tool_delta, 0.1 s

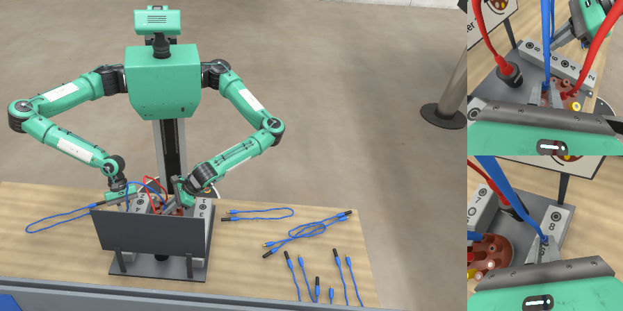R -348 1099 870, 25 82 -52, -90 -1 -44, 14. L -207 1072 902, -68 71 -20, -28 0 96, 15. Base. Camera 1219, 3 66 75, 100 -4 0

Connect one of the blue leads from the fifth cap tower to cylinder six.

R500500500500500500486 L498500502500499500485 B500500500
